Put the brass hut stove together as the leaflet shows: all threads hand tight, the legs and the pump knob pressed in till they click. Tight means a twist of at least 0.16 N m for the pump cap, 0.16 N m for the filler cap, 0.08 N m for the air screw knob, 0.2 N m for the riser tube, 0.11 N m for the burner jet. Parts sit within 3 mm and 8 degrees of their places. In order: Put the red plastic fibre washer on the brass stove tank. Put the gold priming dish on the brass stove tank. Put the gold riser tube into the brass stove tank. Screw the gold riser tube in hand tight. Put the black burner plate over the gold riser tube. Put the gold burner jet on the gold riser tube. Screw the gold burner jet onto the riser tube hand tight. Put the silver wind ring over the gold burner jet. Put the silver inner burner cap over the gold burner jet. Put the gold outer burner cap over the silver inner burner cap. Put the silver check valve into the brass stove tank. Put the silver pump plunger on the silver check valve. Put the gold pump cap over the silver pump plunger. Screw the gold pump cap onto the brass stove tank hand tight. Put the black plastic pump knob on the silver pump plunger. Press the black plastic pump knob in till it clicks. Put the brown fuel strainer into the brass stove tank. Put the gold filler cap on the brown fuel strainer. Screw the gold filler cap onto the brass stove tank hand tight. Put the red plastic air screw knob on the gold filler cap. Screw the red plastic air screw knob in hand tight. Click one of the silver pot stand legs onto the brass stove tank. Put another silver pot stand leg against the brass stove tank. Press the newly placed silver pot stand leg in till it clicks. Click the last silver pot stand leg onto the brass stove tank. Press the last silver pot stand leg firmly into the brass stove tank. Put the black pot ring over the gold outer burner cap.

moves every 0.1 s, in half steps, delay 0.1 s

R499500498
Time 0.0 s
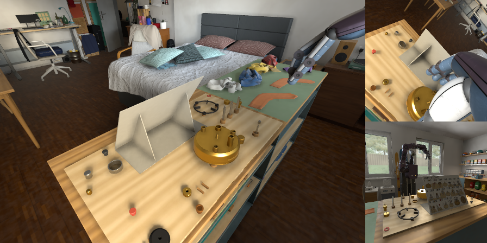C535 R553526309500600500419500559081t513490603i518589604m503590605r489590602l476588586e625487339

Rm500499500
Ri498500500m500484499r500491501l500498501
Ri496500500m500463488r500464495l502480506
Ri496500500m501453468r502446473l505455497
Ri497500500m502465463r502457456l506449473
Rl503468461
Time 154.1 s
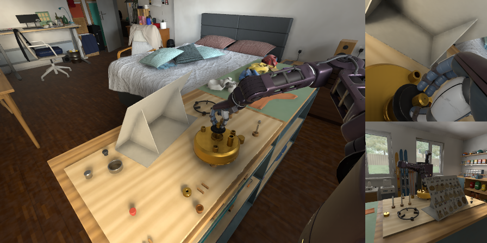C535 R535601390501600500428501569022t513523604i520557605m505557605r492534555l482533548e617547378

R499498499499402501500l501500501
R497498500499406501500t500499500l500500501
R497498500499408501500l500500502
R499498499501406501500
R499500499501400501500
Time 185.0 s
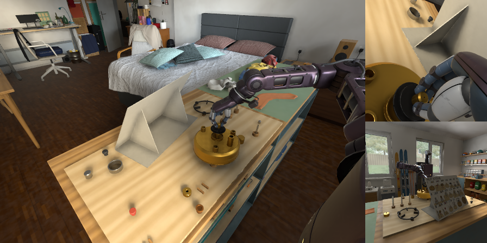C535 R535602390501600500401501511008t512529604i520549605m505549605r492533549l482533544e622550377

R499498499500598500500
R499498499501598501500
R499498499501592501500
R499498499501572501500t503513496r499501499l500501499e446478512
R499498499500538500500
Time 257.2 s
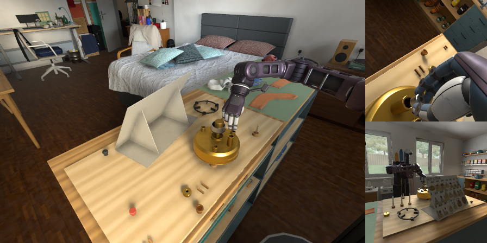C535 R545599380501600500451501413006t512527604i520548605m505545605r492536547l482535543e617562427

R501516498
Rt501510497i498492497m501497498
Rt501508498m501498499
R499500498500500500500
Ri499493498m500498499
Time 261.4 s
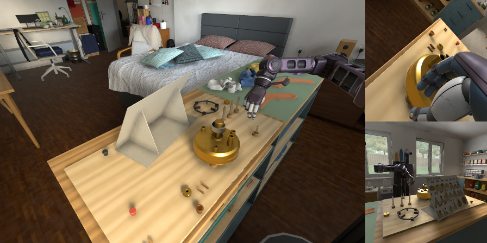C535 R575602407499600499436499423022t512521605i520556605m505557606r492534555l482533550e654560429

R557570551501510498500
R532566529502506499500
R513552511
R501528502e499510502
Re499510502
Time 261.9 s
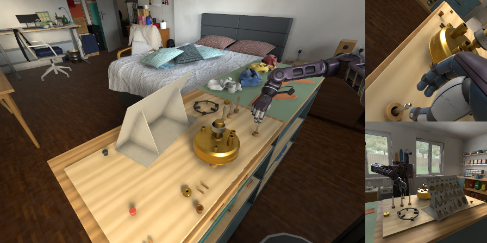C535 R588617418500600500430500428022t512521605i520556605m505557606r492534555l482533550e666559426

R499500496
hold
R499502498
R498516499
R497530497
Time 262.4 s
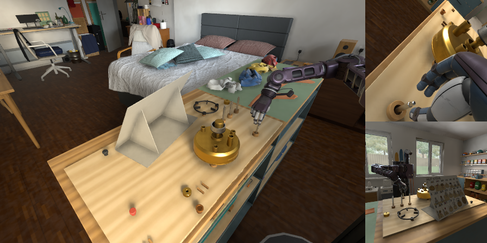C535 R588619418500600500430500428022t512521605i520556605m505557606r492534555l482533550e666560426

R497538497
R497536497
R499524498
hold
hold
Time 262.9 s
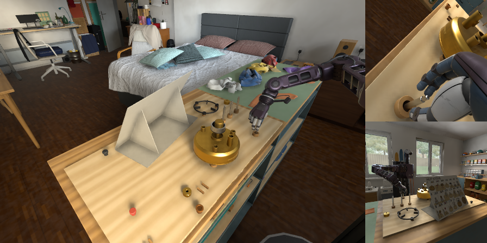C535 R588627418500600500430500428022t512521605i520556605m505557606r492534555l482533550e663561427

hold
hold
hold
R497498497
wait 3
Rt501507500i500495500m500494500
hold
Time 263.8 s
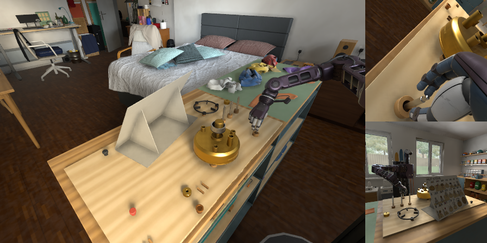C535 R588627418500600500430500428022t512521605i520556605m505557606r492534555l482533550e663561427

Rt500507500i500495500m500494500
Rt500506500i500495500m500494500
Rt500506500i500495500m500494500
Rt500506500i500495500m500494500
Rt500506499i500494500m500494499
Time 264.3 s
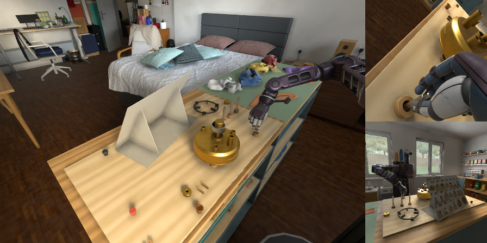C535 R588627418500600500430500428004t513531605i520549605m505547606r492534555l482533550e663561427

Rt500503499i500496500m500498499
Rt500507497i499497498m500497498
Rt500509497r500500498l500500498
R499486498i498497498m499497499
R499462498t501508498i498495499r500500498l500500498
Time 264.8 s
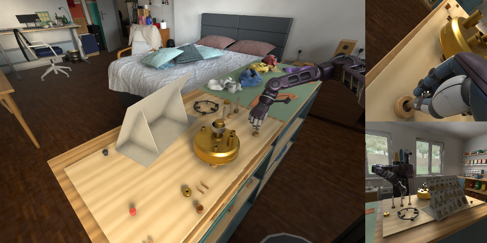C535 R588627418500600500430500428000t513534605i521547605m506544605r492534555l482533549e663561427

R492434492r500500498l500500498
R478408479499496498500t501505498i499494498m500498499r500500498
R459396461499492498500t501505499m501499500
R438406444500490500500t501506498i499496498m500499499r499501499l500501499
R421420428500486500500m500498499
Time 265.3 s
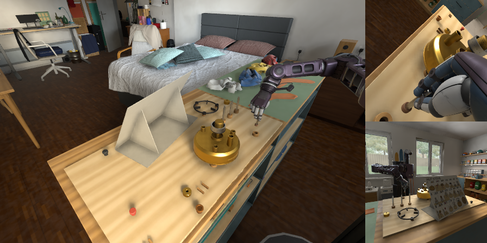C535 R584609414500600500432500426000t512535605i520547606m505542605r492534551l482533547e662560427

R412434420500484500500e396498515
R409446415500484500500m500499500
R406456411498484501500
R406470411498484501500t501505499
R409484415501484502500
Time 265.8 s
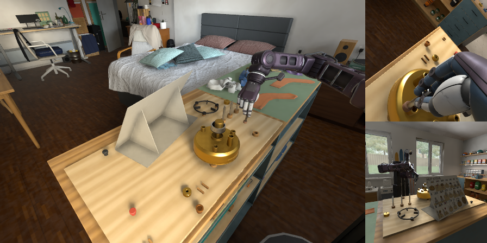C535 R560592394501600500443500418000t512536604i520548606m505542605r491535551l482534546e634560430

R430502430501488502500
R462526460501494502500t501506498m500499499
R488532485r500500499
Rt501505498
hold
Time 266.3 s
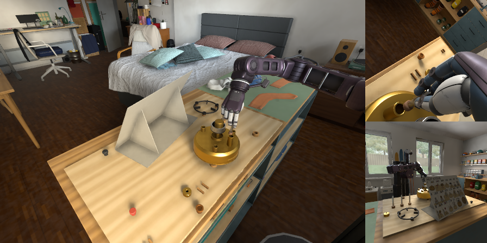C535 R545594380500600500451500413000t512536605i520548606m505541604r491535551l482534546e614562426

R501500498
R501500498500498500500
Rr500500501
R501498498500500500500
hold
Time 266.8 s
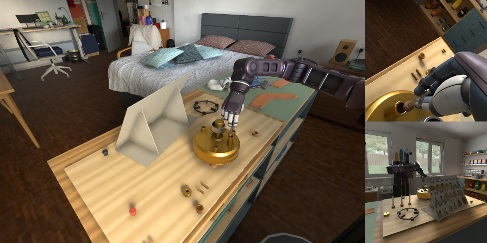C535 R545595380500600500451500413000t512536604i520548606m505541604r491535551l482534546e614562426

hold
R500502500497500497500
R500504500495500495500
R502504501493500496500
R502504501493500496500
R502504501493500496500
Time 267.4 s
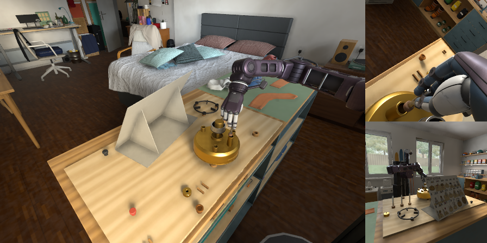C535 R545595380503600497451498413000t512536604i520548606m505541604r491535551l482534546e614563426

R502506499493500496500
R502518499
R502528499499500498500
R501532498
R501532498
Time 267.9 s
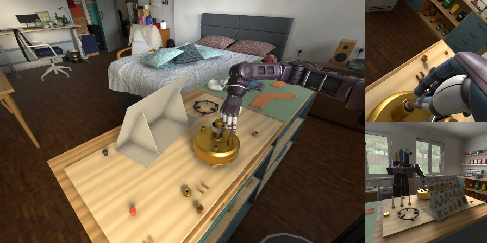C535 R546599381506600492451496413000t512536604i520548606m505541604r491535551l482534546e615565426

R501520498
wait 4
R501500498
hold
hold
Rt501502499i499498499m500502501
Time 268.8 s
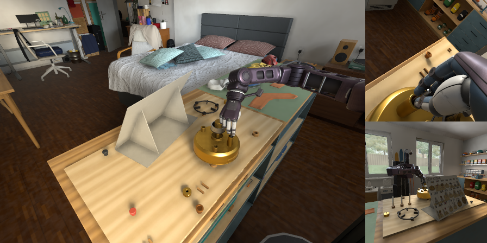C535 R546604381506600492451496413000t512536604i520548606m505541604r491535551l482534546e615566426

Rt500491501i500506500m501512502r500500502l500499502
Rt500480500i501515500m501521501l500499503
Rt500476500i501515500m500523501r500500503l500499503
Ri500515499m500520500
Ri499508500m500510500l501500501
Ri499503500m500503500r500500501l501500501
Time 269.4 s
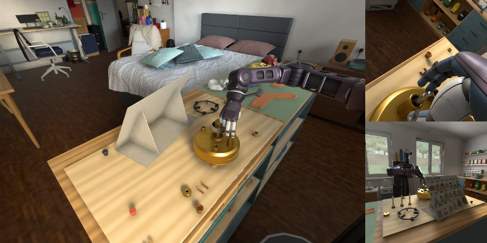C535 R546604381506600492451496413038t512514605i521565606m505565605r491535554l482533549e615567426

hold
Rr500499501
hold
R501488498
R501466498
R490446486501502502500
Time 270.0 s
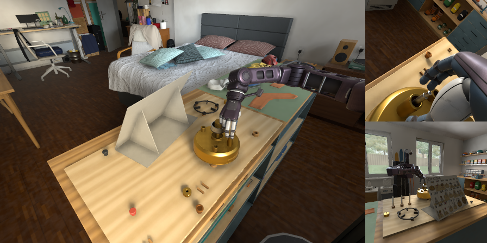C535 R546603381506600492451496413045t512510604i520568606m505568605r492534555l482533550e615566426

R468430465503506505500
R443442443508510508500e442468476
R424472423511514511500
R415500413512516513500
R412520410512516515500
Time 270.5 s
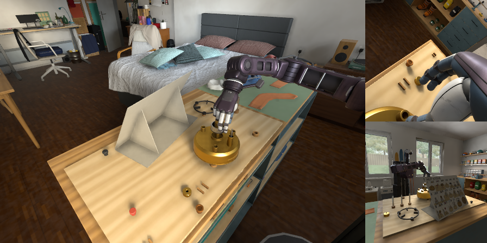C535 R535590371500600497446497416045t512510604i520568606m505568605r492534555l482533550e603560421

R415538415512516515500
R418554416512516513500
R424570423512514513500e434520433
R434586431511512511500e445530434
R448598444509510510500e457538441
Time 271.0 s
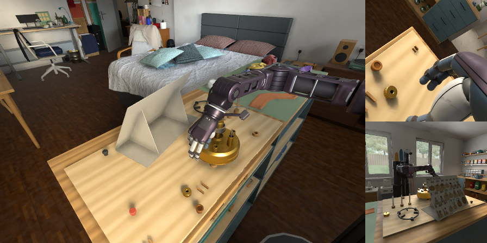C535 R512601350490599509435500424045t512510604i520568606m505568605r492534555l482533550e583562404

R462604460506508507500
R479594477503504505500
R493576489
R501546498
R502520499
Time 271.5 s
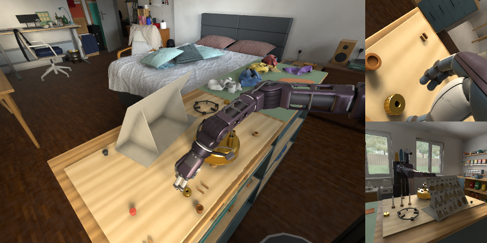C535 R502625341486598514431500428045t512510604i520568606m505568605r492534555l482533550e576573393

hold
hold
hold
R503516497
R505532497
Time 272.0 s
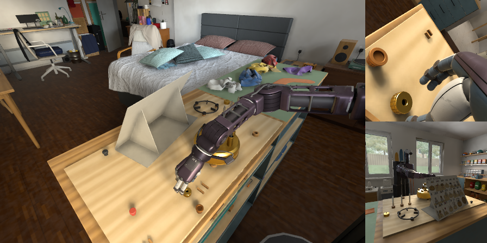C535 R502628341485598514431500428045t512510604i520568606m505568605r492534555l482533550e576575392

R505538497
R503536497
R501520498
R501508498
hold
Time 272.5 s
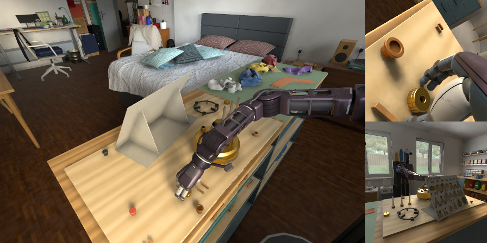C535 R503636341485598514431500428045t512510604i520568606m505568605r492534555l482533550e576579391

hold
Rt500506500i500494500m500494500
Rt500512500i500488500m500488500
Rt500512500i500488500m500488500
Rt500502499i499497499m500499499
Rt501506499i499496499m500497499r500500499l500500499
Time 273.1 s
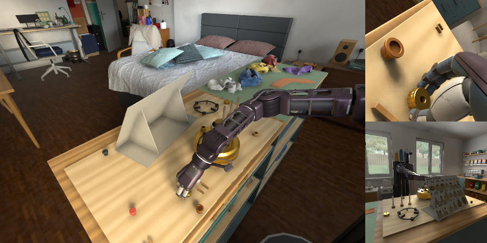C535 R503636341485598514431500428026t512520605i520558606m505558606r492534555l482533550e576580391

Rt501511497i499495498m500495498r500500497l500500498
R501494498t501508499i500496499m500496499
R501478498t500506499m500498499l501500498
R501456498t501507499i500496499m500497499r500500498l501500498
R496428509500496500500t501509498i499495499r500500498
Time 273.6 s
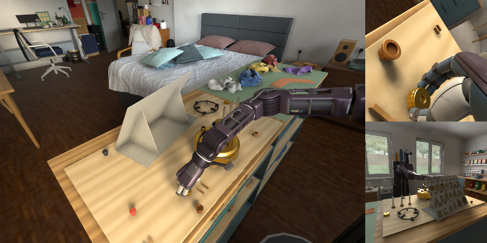C535 R503633341485598514431500428024t512521604i520558605m505558605r492534553l482533548e576579392

R490408523500490500500r500500498l500500498
R488400547500478500500t501510498i499494499m500495499r500500498l500500498
R488404565500468500500r500500498
R500412579500458500500
R518420584502450499500t501512497m499495498r500501498l500501499
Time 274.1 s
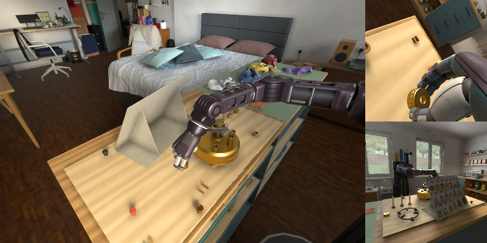C535 R500610352483598511445500416023t513521604i520557605m506557605r492534550l482533545e578568397

R543430584502444499500t501514496i499493498m499494498l500501499e528474536
R565440580500442500500l500501499e535466545
R587450570500444500500t501515496i499492498m500493498r500501499l500501499
R600462558502448499500
R611472545501452498500l500501499
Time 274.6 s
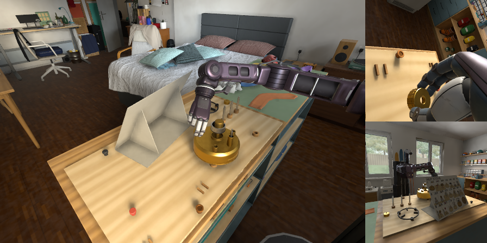C535 R516593373478598501492500400023t513522604i520557605m505557605r492535548l482534543e586561408

R616482533501456498500
R614494523501464498500e582428551
R601506514501472496500e572428537
R570522506501482496500e547470523
R533534499e517504510
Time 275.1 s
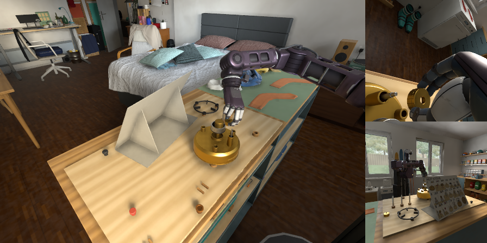C535 R543591380479598495525500403023t513522604i520557605m505557605r492535547l482535543e605550421

R508526498t500512497i499493499m500494498r499501499
R501510498499500498500t500510498i500494499m500495499
hold
hold
Ri499495499m500495498
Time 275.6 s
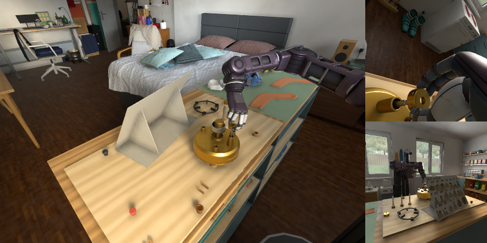C535 R545595380480598494527500404023t512521604i521556605m505557605r491536547l482535543e608551422

hold
R501502498502500501500
R501504498503500503500
R503504497505500505500
R503504497506500507500
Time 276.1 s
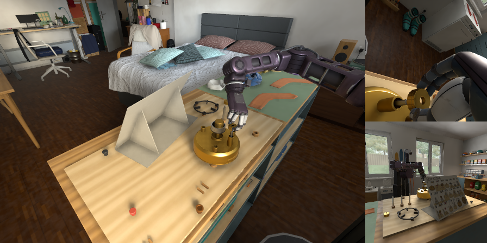C535 R545596380479598496527502404023t512521604i520557606m505557605r491536547l482535543e608551423

R503514497506500507500
R503530497
R501542498t502511497
R501546498
R501536498
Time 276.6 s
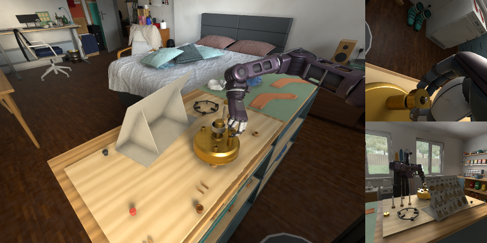C535 R546603380476597499527506404023t512521604i520557606m505557605r491536547l482535543e609553423

hold
R501502498
Rt502512497i499494498
Rt502514497m500494498
Rt501507499i499497499m500497499
Rt500499500i500500501m500500501
Rt500498500i500502500m500502500
Rt500496500i500504500m500504500
hold
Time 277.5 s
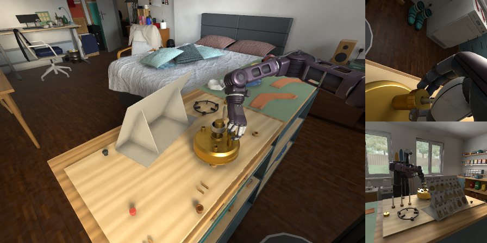C535 R546606380475597499527506404026t512519604i520557606m506557606r491536547l482535543e609555423

Ri500503500m500503500
Rt501500500i500503500m500502500r500499503l500499503
Ri500502500
R499498498497500497500i500501500r500498506l501498505
R498498499494500491500r500499503l500500503
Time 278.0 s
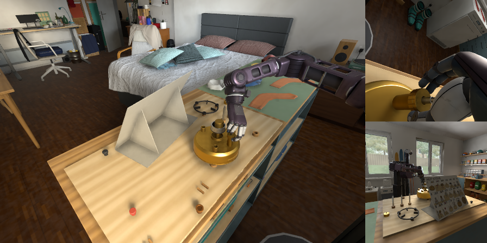C535 R546606380476597499527505404033t513517604i520563606m506562605r491535549l481534545e609555423

R498498499492498492500l500500502
Rr500500502l500500501
Rr501499502l501500501
Rr500500502
Rr500500502l500500501
Rt500505500i500494500m500495500l500499502
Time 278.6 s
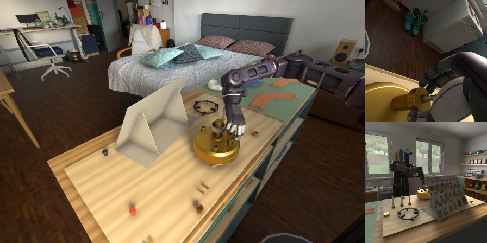C535 R545606380480598494528500404033t513517604i520563606m506562605r492533554l482534548e607556423

hold
R501498498i500494500m500495500
Rt500502500i500499500m500499500
Rt500508499i499496499m500497499r500500499l501500499
Rt501514497i499494498m499495498r500500497l501500498
R501498498500514500500t501515496i499493498m499494498e509490504
R503498495500536500500t501516496i499491498m499492498l501500498
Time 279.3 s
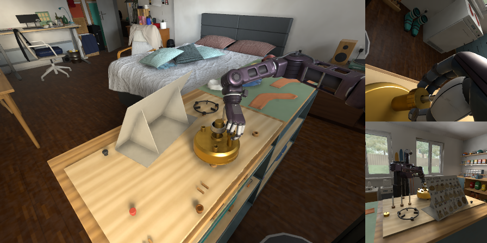C535 R545606380480598494528500404025t513520605i520557606m506557605r492534555l482533550e607556423

R503498495500562500500r500500498l501500498
R503498495500588500500m500492497r500500498
R501498496500600500500r500500498l500500498
R500498494501594502500e540474510
R498498494501586502500t504515496r500500498l500500498
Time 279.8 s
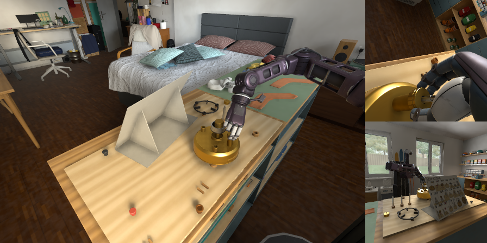C535 R546606380481598507467501406023t511521604i520557606m505557605r492533551l483533546e618553427

R501500496500584500500
R501500496500586500500
R499498496501586502500r500501498l500501499
R497498497501584502500
R497498497501578502500
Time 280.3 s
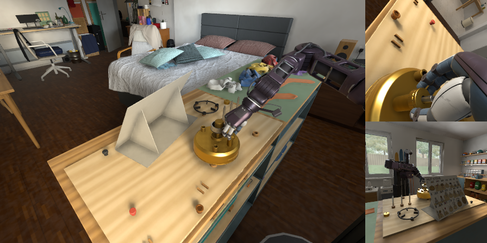C535 R546606380492598519410501457023t512521604i520557606m505557605r492533549l482533544e618549426

R499498496501554502500
hold
hold
hold
Rt502509498i499495499m500495499r500501500
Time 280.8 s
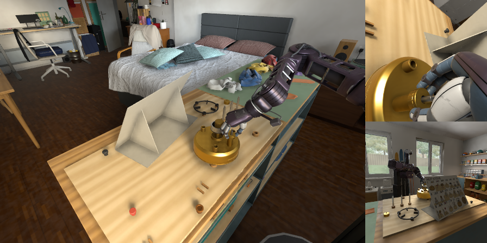C535 R545606380498598520400500493023t512521604i520556606m505557605r492534548l482534544e612549424

Rt500501500i500499500m500499500r500500499
Rt500498500i500502500m500502500r500499500
Rt500496500i500504500m500504500r500499500
Rt500496500i500505500m500505500
Ri500504500m500503500
Rt501499500r500500503l500499503
Rr500499503
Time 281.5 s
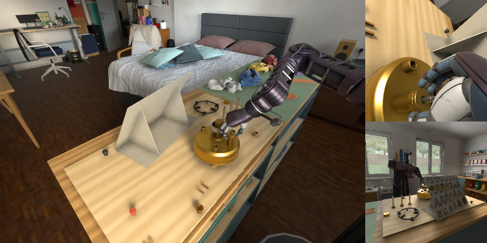C535 R545606379498598521400500493034t511516605i520562606m505562606r492533548l482534544e611549424

R501500498500490500500r500501504
R501500498500468500500r500500504
R502500499500444500500r500500502l500500501
R504500501500426500500r500500502l500500501e543496513
R504500501499414498500l500500501
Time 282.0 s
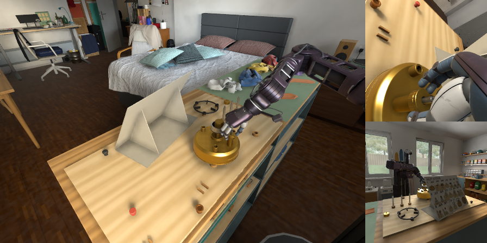C535 R545607379493598519407500464034t512516605i520563606m505562606r492533553l482533547e616550426

R502498501500416500500l500500501
R500498500501418502500r500500502l501500502
R500498500500420500500
R500498500500412500500e478512495
R502500499500404500500l500500501
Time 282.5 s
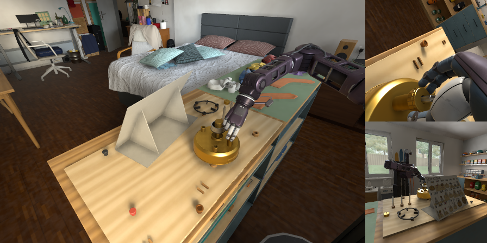C535 R546606380482598510457501410034t512516605i520563606m505562606r492533556l482533549e620550427

R502500499498404501500
R500500500498410501500
R499498498500436500500
R501500498502470499500
R503500497
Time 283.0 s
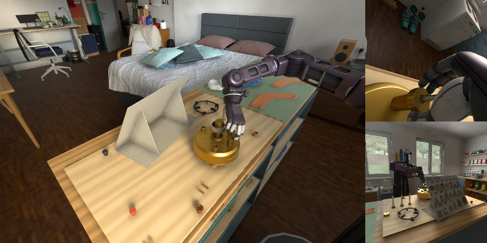C535 R545606380480598494527500404034t512516605i520563606m505562606r492533556l482533550e608554423

hold
Rt500502500i500497500m500498500
Rt500506500i500493500m500494500
hold
Rt500505500i500495500m500495500
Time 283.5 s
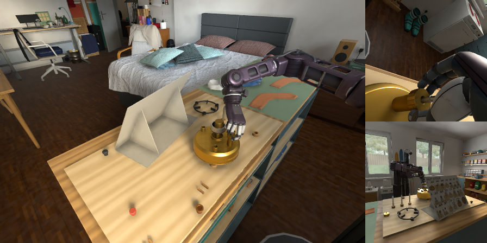C535 R546606380480598494528500404027t512519605i520558606m505559606r492533556l482533550e607554423

Rt501504499i500497499m500499499r500500499
Rt501510497i499494498m500497498r500500498l500500498
Rt502516495i499492497m500495497r500500497
R501500498500516500500t501515496l501500498e512494505
R501498498500538500500t501515496i499491498m500494498r500500497l501500498
R503498497500566500500
R501500496500590500500t503514497r500500498l500500498e560482521
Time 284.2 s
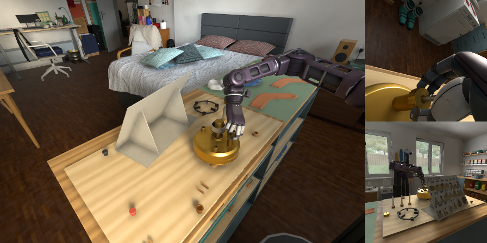C535 R546606380480598497515500401023t511521604i521557605m505557604r492533553l483533548e610553424

R501498496501596502500r499500498l500500498
R501498496499590502500
R501500496498582501500m500493498r500500498l500500498
R501500496500578500500e509496502
R501500496500580500500
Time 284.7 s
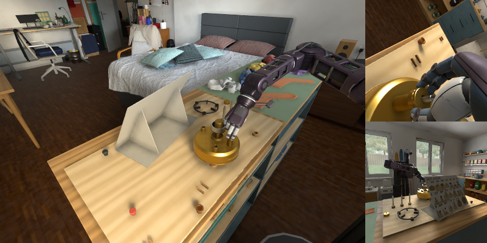C535 R546606380484598513440500420023t511522604i521557606m505557605r492533550l482533545e621548427

R499500496500584500500
R499500496500582500500t505514496i498490497r500501499l500501499
R497500497501582502500
R498500499501560502500
R499500498502526501500
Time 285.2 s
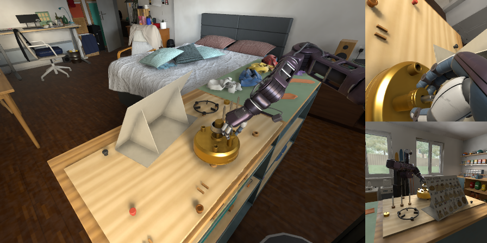C535 R545606380497598520402500482023t512522604i520557606m505557605r492534548l482534543e614548425

Rr499501499l500501500
hold
Rt503513497i498492498m500495498
Rt501506499i499496499m500498499
Rt500499500i500501500m500501500r501499500l500499500
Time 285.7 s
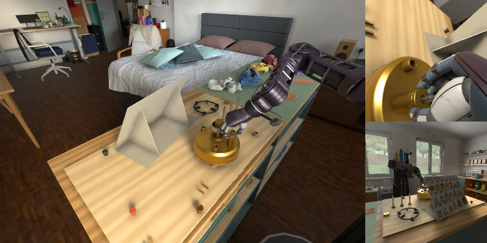C535 R545606380498598521400500493023t512521604i520557606m505557605r491535547l482535543e611548424

Rt500497500i500502500m500502500
Rt500496500i500504500m500504500
hold
Ri500503500r500500501l500500501
Rm500501500r500500503l501499503
Rm500501500r499500506
R501498498500484500500l501499504
R503498497500460500500r500500503l500500503
